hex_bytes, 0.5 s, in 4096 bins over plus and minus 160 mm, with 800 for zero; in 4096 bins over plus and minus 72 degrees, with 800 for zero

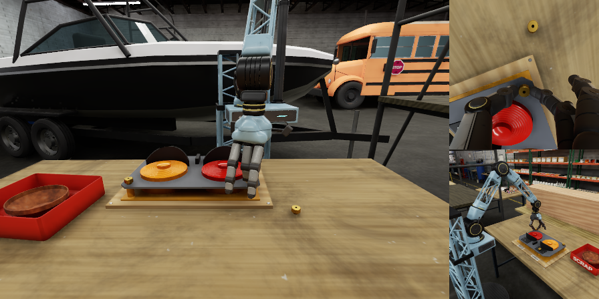R 76 272 595, 0 100 -1, -42 -1 -91, 20, tips 0 -22 175, 30 95 176, 0 20 178, -30 96 176. Base. Camera 341, 0 31 95, 100 1 0

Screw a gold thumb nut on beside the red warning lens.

80B7FF7FB7FF800A5DF7F800800800800800800800800800800800800800800800
